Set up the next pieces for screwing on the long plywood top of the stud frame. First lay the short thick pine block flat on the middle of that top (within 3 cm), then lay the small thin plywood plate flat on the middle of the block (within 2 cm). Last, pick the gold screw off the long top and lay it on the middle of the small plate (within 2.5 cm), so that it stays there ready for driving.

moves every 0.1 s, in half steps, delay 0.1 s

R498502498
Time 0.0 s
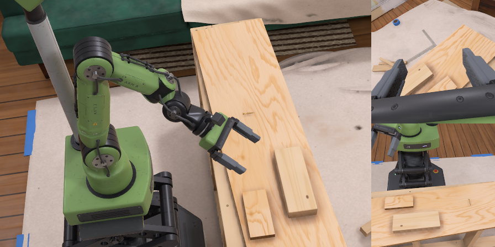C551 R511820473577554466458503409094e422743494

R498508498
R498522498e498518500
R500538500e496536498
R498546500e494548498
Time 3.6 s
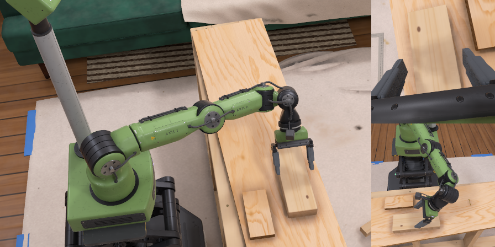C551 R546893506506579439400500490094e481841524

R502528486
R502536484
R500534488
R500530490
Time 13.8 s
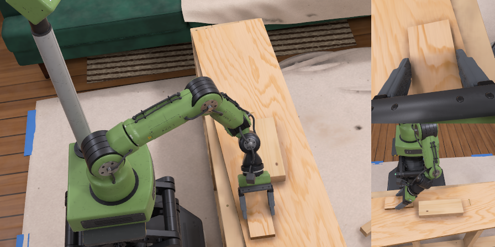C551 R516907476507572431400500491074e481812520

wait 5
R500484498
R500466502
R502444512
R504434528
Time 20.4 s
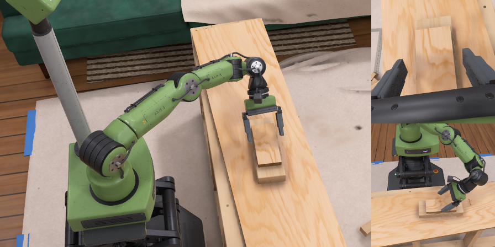C551 R526888538512572432401501483094e465833548

R486502540498460496500
R486508540498458496500
R486510540498458496500
R486510542498460498460
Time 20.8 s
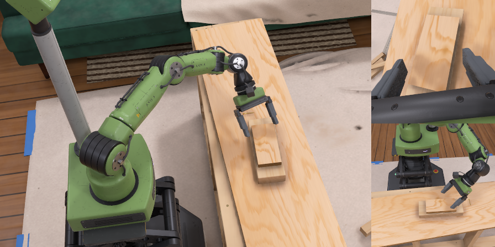C551 R524889547533571437411502455094e454822557

R484510542498460498460
R484510542498460496460
R484510542498458496500
R486510542498460498460
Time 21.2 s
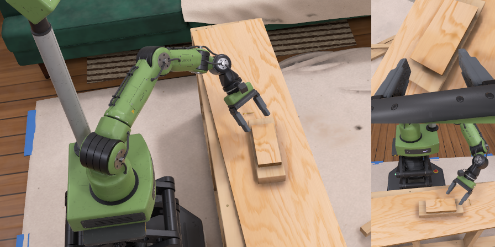C551 R521891555551569448427503432075e445816561

R486510542498460498469
R486510542498460496500
R484512542498458498500
R484512542498460498500
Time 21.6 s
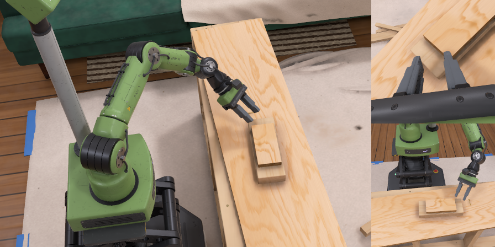C551 R518893565565567464450502414036e437813564

R484512540498460498500
R484514540498460496500
R486514538500458496500
R486516536500460498500
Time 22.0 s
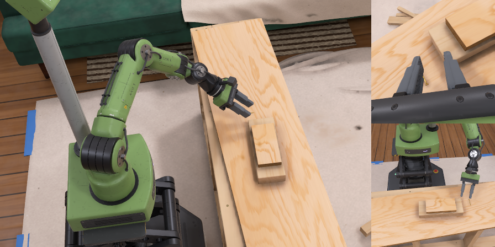C551 R515895573574565483477501403036e432812565

R488516530498464498500
R488518526498468498500
R492516516500476498500
R496512508500484500500
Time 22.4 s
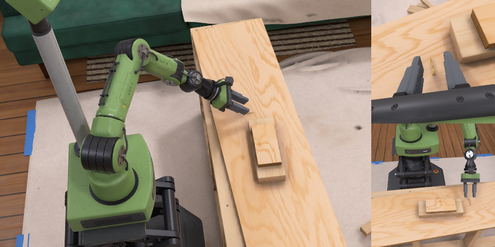C551 R513899580577564501502500400036e429812566

R498506502
hold
hold
R506510500500498500500
R512522502500496500500
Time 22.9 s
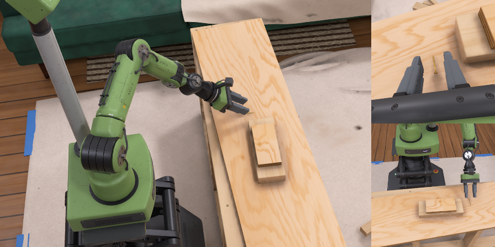C551 R513900580576564505506500400036e429813566

R516530502500496500500
R514530502
R510526500
R506520500
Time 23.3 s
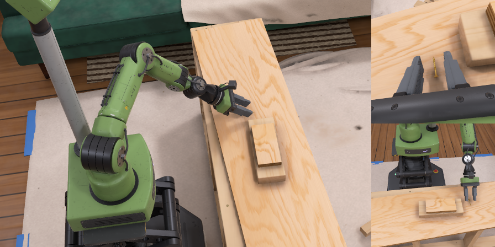C551 R516905581576565506509500400036e432818567

R504512498
hold
hold
R498500500500500500464
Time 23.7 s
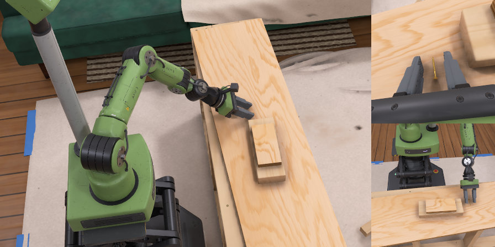C551 R517908581576564506509500400036e433820567

hold
hold
R500500498
hold
hold
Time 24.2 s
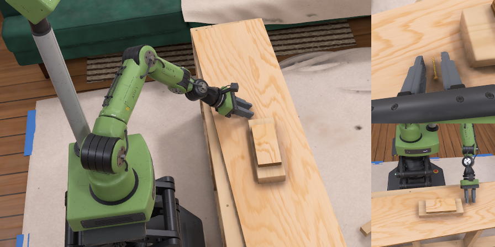C551 R517908581576565506509500400021e433820567

hold
hold
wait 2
R498484500
R498464498
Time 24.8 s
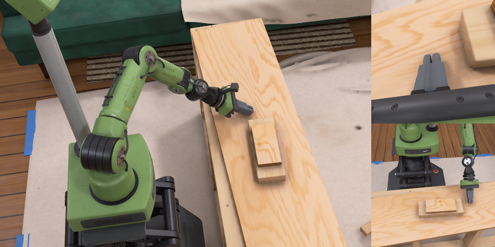C551 R517908581576565506509500400003e433820567

R500438496
R502422486
R510426458
R519442424
